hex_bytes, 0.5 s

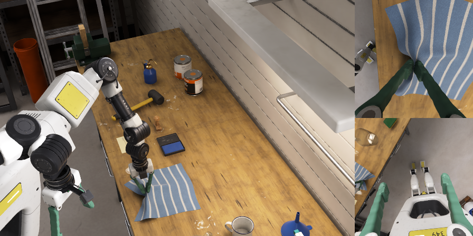R -338 956 771, 0 100 0, -43 0 -90, 124. L -235 1497 1375, 2 100 1, 96 -3 28, 2. Camera 2400, -4 62 78, 100 6 0

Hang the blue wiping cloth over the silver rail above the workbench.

8008008008008008000007C29B82E66558057E1F59
